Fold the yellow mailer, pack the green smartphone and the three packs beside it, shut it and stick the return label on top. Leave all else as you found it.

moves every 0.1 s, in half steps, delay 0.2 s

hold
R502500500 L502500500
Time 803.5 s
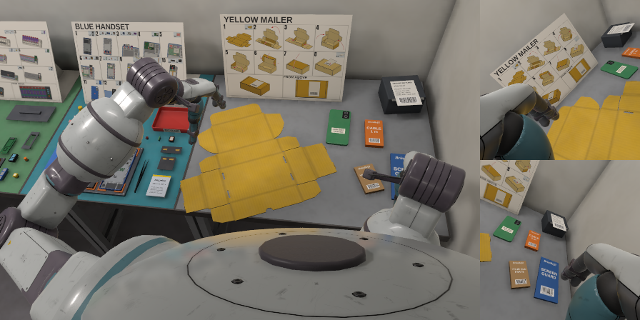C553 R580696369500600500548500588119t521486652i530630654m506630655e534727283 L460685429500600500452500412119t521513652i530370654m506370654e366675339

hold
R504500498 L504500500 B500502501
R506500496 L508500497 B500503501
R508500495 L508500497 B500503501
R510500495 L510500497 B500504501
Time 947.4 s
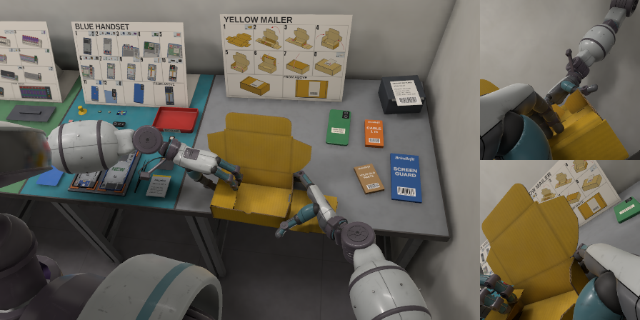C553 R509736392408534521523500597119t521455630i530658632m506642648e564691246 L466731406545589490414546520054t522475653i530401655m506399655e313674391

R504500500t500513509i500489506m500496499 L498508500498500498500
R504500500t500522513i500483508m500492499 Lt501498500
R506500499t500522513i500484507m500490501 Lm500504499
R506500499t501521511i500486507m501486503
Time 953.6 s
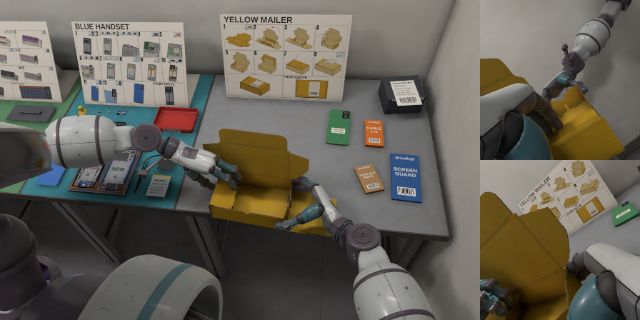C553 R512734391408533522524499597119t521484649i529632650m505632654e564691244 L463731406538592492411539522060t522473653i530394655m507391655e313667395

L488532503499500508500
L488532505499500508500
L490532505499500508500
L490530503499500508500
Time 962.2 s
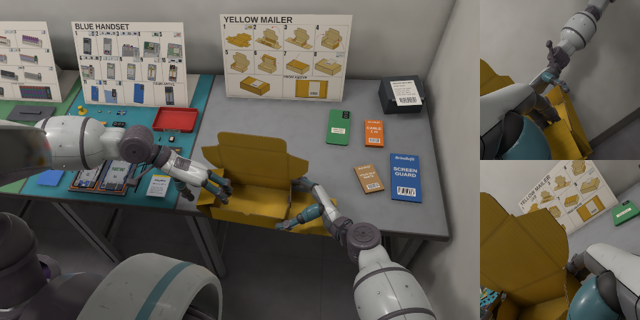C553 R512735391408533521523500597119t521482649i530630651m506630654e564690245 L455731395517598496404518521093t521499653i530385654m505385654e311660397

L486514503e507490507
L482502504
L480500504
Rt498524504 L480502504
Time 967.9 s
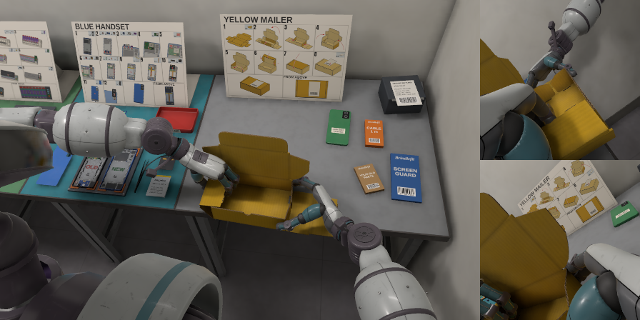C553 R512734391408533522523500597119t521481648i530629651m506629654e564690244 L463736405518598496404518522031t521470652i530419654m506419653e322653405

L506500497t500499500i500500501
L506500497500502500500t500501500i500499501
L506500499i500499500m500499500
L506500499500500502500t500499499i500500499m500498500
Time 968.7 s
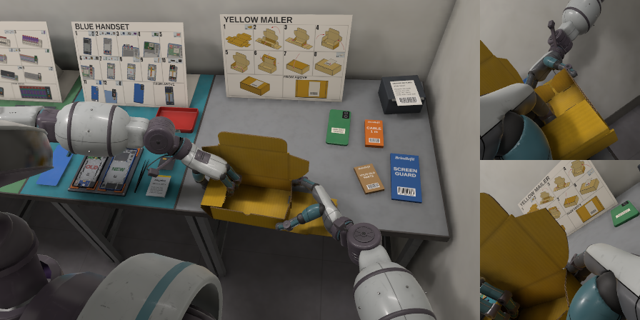C553 R512735391408533522523500597119t521481648i530629651m506629654e564690244 L464736405516599496404517522037t521475652i530417654m506417653e324653406

Lt500510500m500489501e510490505
L504500500t500508500i500495500
L504498500
L504498498500500498500t500503500i500498500m500498500
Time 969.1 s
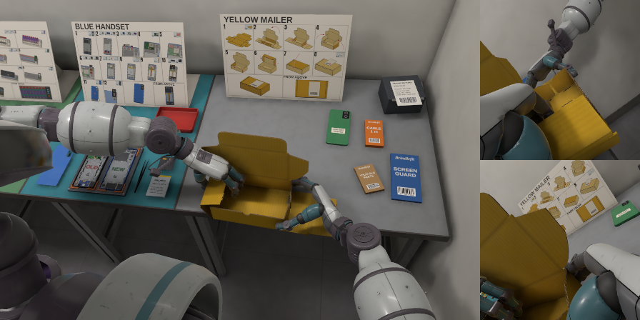C553 R512734391408533522523500597119t521481648i530629651m506629654e564690245 L465736405515599496404516522062t521485653i530403655m506403654e325652407

L502494500499500492500t501505500i500495500m500495500
L500494500497500488500t501508499i500492500m500492500
L500494500495500484500t500505500
L500492500494500480500t500499500i500497500m500497500
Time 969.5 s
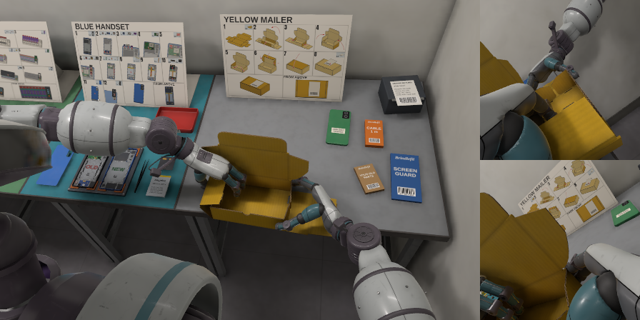C553 R512735391408533522523500597119t521481648i530629651m506629654e564690244 L466735405519598496405520522072t521491653i530399655m506399654e324654405

L498492500496500476500t500500501i500496500m500496500
L496492500494500474500i500497500m500497500
L492492501493500470500
L490490503493500466500
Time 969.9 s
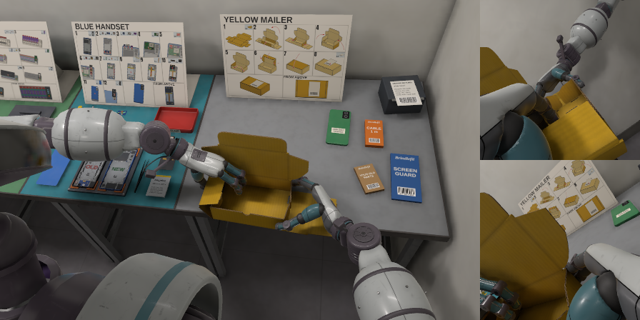C553 R512735391408533522523500597119t521481648i530629651m506629654e564690244 L467733404534594492409535522082t521494653i530392655m506392654e317663399

L486492503491500465500t500499500
L486492503491500465500t500501500i500503500m500503500e476588428
L484494503491500465500t500499500i500502500m500501500e484580431
L484496503493500466500t500488500i500508500m500504500
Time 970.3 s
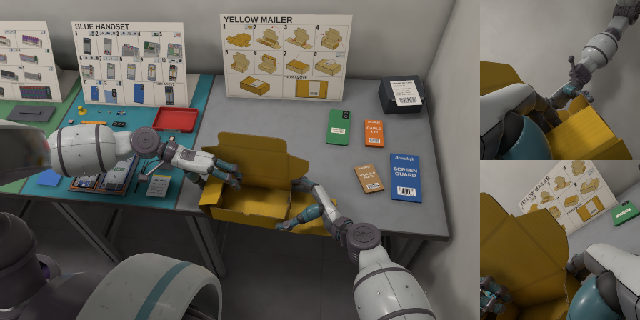C553 R512735391408533522523500597119t521481648i530629651m506629654e564690244 L465730405555582486420557519084t522495654i530391655m506391654e310681384

L484498503493498470500t501474499i500516499m500507499
L488500503494498478500t501473498i500515499m500508499
L494498503497500486500t502471496i500516498m500509499
L502498500500500496500t501484498i500507500m500504500e507520483
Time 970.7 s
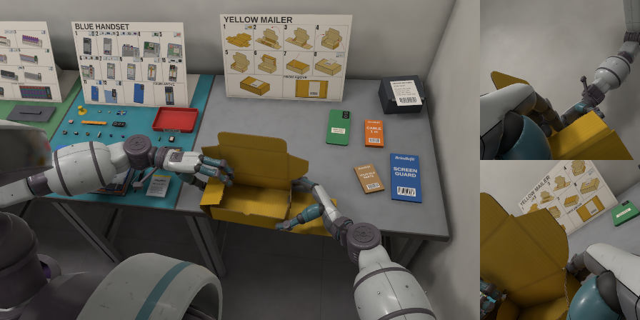C553 R512735391408533522523500597119t521481648i530629651m506629654e564690244 L462728406573567483435574515060t522481654i530404654m506398654e308694372

L508498497500500504500t501482496i500514498m500514499e508510495
L510498495501500506500t500488497e504498506
L512498497503500508500t500491498i500508499m500510500e503490514
L510498497503502508500t500497500i500501501
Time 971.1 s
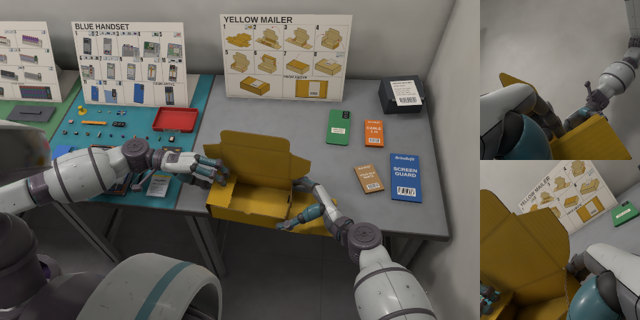C553 R512734391408533522523500597119t522481648i530629651m506629654e564690244 L462728406573566483436575515036t522469652i530416653m506410653e309696370

L510500497501502508500t500501500i500497501m500500501
L510500497501500508500i500496501m500499501
L508500497503500508500t500501501i500493501m500497501
L508500497503500510500t500498501i500496501m500498501
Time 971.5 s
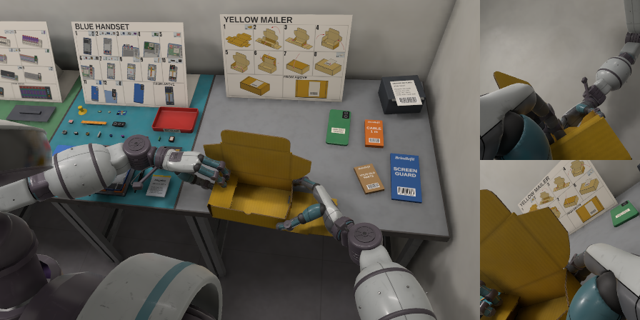C553 R512735391408533522523500597119t522481648i530629651m506629654e564690244 L463728406569570484431571516035t522472653i530418654m506415653e309693374

L510502495503500512500t500496501
L510502497503502514500t500494500
L510502497504502518500t500492499
L510504497504500522500t500492499e508444549
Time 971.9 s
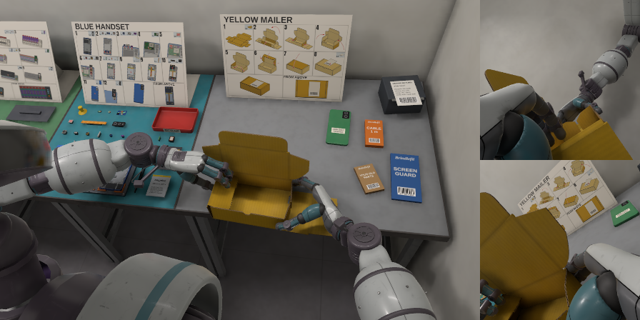C553 R512735391408533522523500597119t521481648i530629651m506629654e564690244 L464729405563576486426565518042t521476654i530413655m506413655e309687379

L510504497506500524500t500491499
L508504497506500520500
L506502497503500512500t500492499
hold
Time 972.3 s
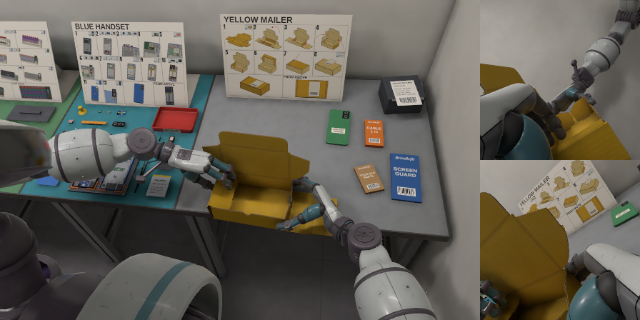C553 R512735391408533522523500597119t521481648i530629651m506629654e564690244 L464730405550586489417552520040t521473654i530413655m506413655e311676389

Lt500492498
hold
hold
hold
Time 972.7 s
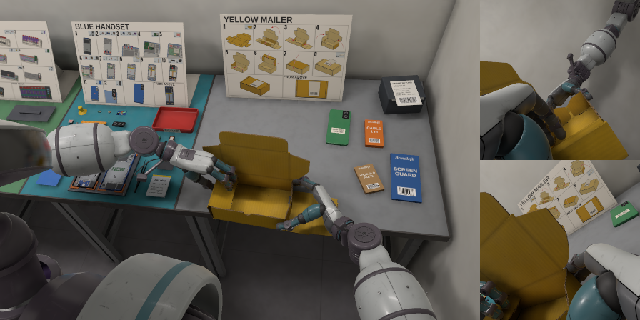C553 R512735391408533522523500597119t521481648i530629651m506629654e564690244 L464730405547588489415548520038t521471653i530413655m506413655e311674390

L508502497503502512500t500497500i500501500m500501500
L510506497506502526500t501494499i500504499m500502499
L512508497507500530500t501489498i500507498m500504499e537430557
L508512497507500530500t502481496i500511498m500506499
L506514499506500528500t503470492i500516496m500509498
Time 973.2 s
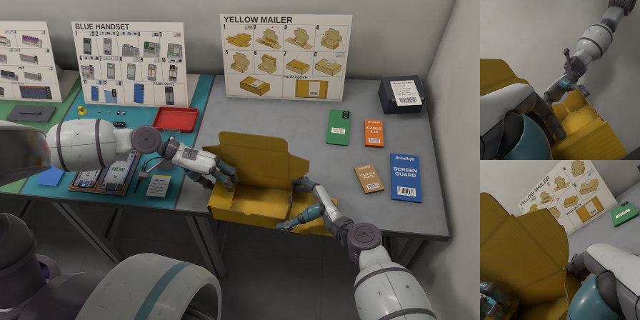C553 R512734391408533522523500597119t520481648i530629651m506630654e564690244 L465731405537593492410538522037t521472653i530415654m506414654e316665398

L504516500504500526500t504466489i499518495m500509497
L502518500504500524500t503466489
L500522500504500522500t503466488i499518494m501511497
L498522502503498516500
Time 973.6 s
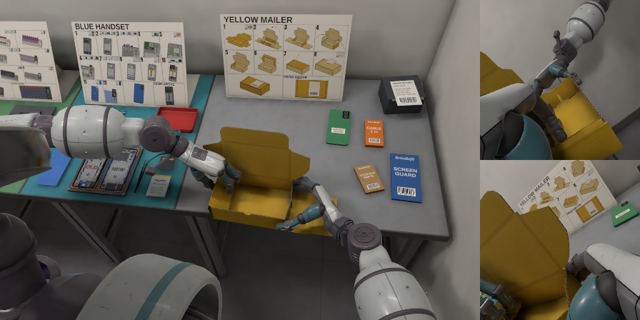C553 R512735391408533522523500597119t520481648i530630651m506630653e564690244 L465732405519598496405520523028t521467653i530420653m506417653e323657404

Lt504470490m501509498
L498518502501500506500t503472490i500515495m500508498
Lt503474491i500514496m500507498
Lt503476492i500513496
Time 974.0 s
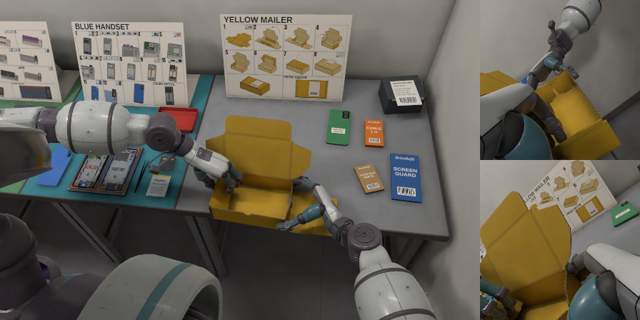C553 R512735391408533522523500597119t520481648i530630651m506630653e564690244 L465732405513599498404513523025t521464652i530421653m506418653e325655405

Rt498517504i500483504m500486501 Lt503477493i500512497m500506499
Rt500506502i500494502m500495501 Lt502478493
Rt500500499i500501500m500501500
Rt500500499 Lt502479494i499511497m500505499
Rt500499499i500499500
L498518502t502480494
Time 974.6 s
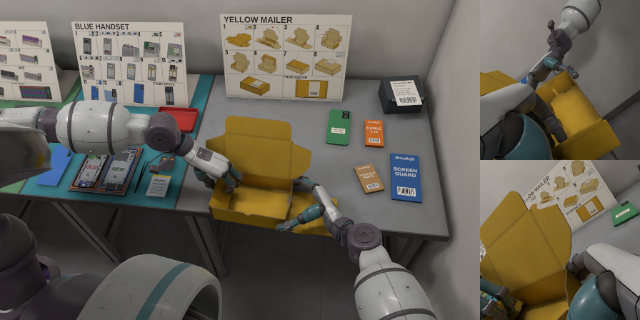C553 R512735391408533522523500597119t520479647i530634650m506632653e564690245 L465733405513599498404513523024t521464652i530421653m506418653e325655406

Ri500496501
Rt500502501 Lt502489497i500509498m500504500
Rt500503501i500495501 Lt501492498i500507498m500502500
Rt501503501i500505498 Lt501494499i500506499
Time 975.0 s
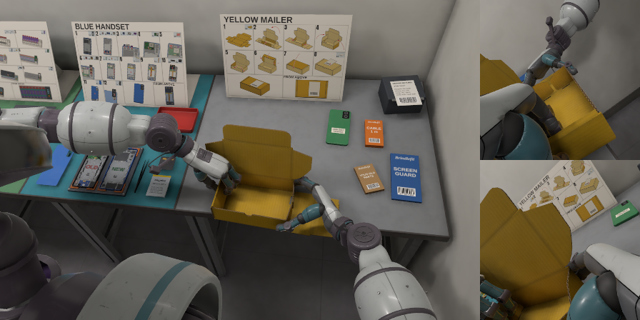C553 R512735391408534522523500597119t520477646i529634649m506632653e564690245 L464734405511599498403512523010t522455650i529426652m506423652e325655406

Rt501506502i500503499 Lt500497500i500502500m500498501
Rt501509503i500500501m500497501 L502506500t501496499i500503499
Rt501509503i500494502m500495501 L502510500500500504500t502485495i500510496m500502499
Rt500506502 L502512498501500508500t503477491i500515494m500506497e515490509
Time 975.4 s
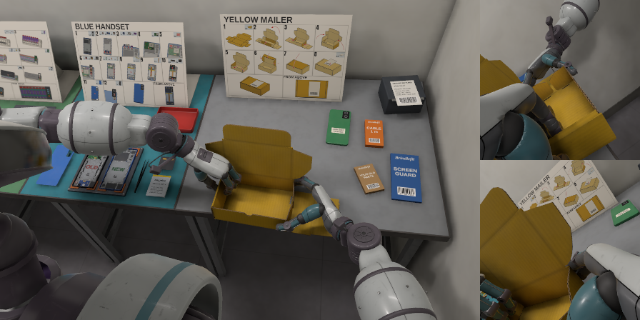C553 R512735391408534521523500597119t521481648i529638648m506633653e564690245 L464734405511599498403511523012t521457651i529426653m506423653e325655406

Rt500503501i500496502m500496501 L502512498503502508500t503476491
Rt500501500i501499501 L502512498503502508500t503476491i500516495m500506499
Rt500501500m500497501 L502512498501500508500t503476491i500516494
Rt500499499i501498500m500497500 L502512498501500508500t503476491i500517494m501506499
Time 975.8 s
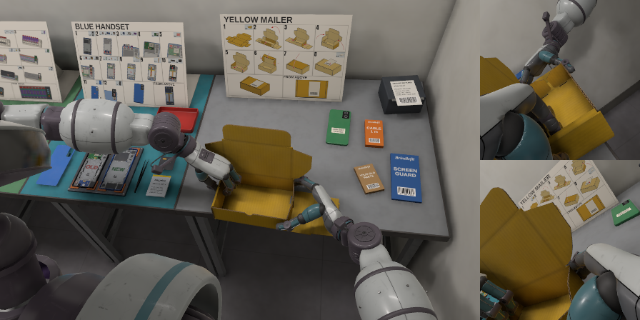C553 R512735391408534521522500598119t520481648i529639648m506634653e564690245 L464735405506600499403506523006t522454650i530428652m506427651e328653407

Rt500499499i500499500m500498500 L500512498501500508500
L500512498501500508500
Rt500502501i500496502m500497501
R498500500t500506502i500493503m500495501 L500512496500502502500
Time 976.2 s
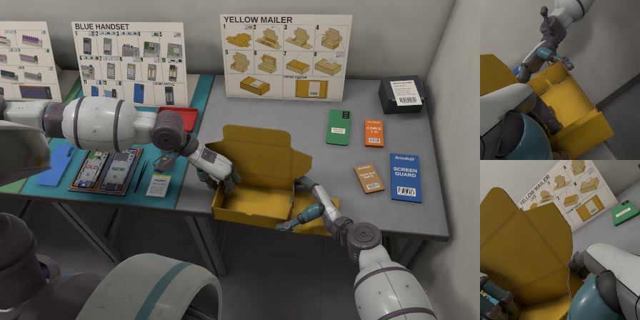C553 R512735391408534521523500597119t520479647i530638647m506633653e564690245 L464735405501600500403501523004t522453650i530429652m506428652e330652409

Rt500508503i500492503m500494501 L498512496499502494500
Rt500507502 L496510498497500486500
Rt500504502i500496502 L496510498495500484500
Rt500502500i500497501m500497500 L496510498495500484500
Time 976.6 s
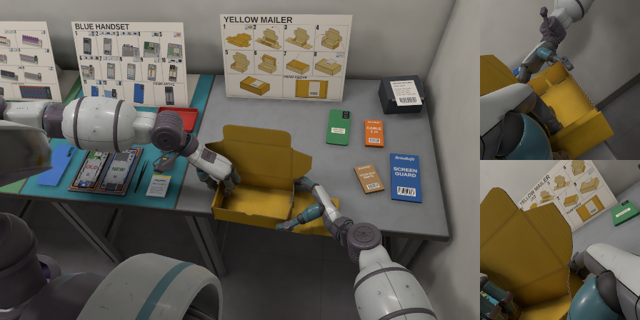C553 R512735391408534521523500597119t520481648i530637648m506633653e564690245 L464735405506600499403506523004t522453650i530429652m506428652e327653407

Rt500501500i500498501 L498508498497500490500m500506497
Rt500501500i500499501
Ri500497501
Rt500502501i500495502 L502508496500502500500
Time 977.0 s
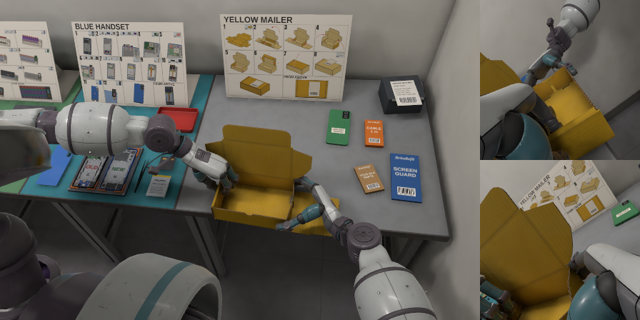C553 R512735391408534521523500597119t520480647i529639648m506633653e564690245 L464735405513599497404514523004t522452650i531428653m506427652e324656405

Rm501497501
hold
Rt500502500i500498501 Lt502479491i499517492m500507496
Rt500501500i500499500m500499500
Rt500499500i500500499m500500499
Ri500500499m500501499
Rt500499499i500501499m500501499
Rt500499499i500502499m500501499
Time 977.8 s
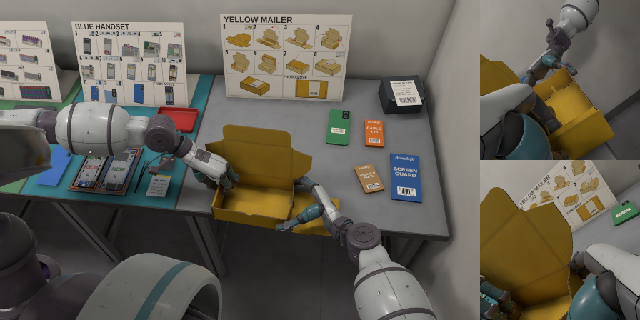C553 R512735391408534521523500597119t520478647i529638647m506634652e564690245 L464735405514599497404514523004t522452650i530429652m506428652e324656405

Rt498497498i500504498m500503498
Rt502493496i500507496m500508495 L500508498
Rt501493496m500510494
Rt499497497
Rt500500499i500501500
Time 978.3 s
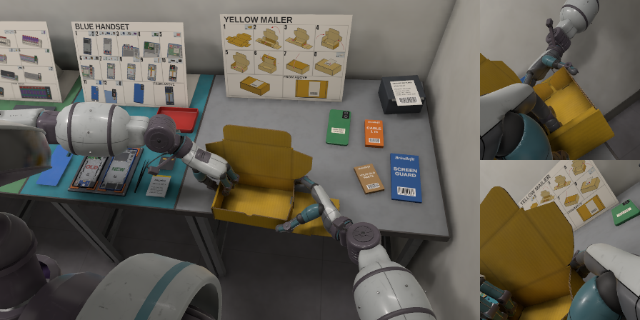C553 R511735391408534521523500597119t521473644i530644644m506639649e564690245 L464735405514599497404514523004t522452650i530428652m506427652e324656405

Ri500499501 Lt502480493
R504500500
R521498492t501500500e505490494
R541496484e509484485
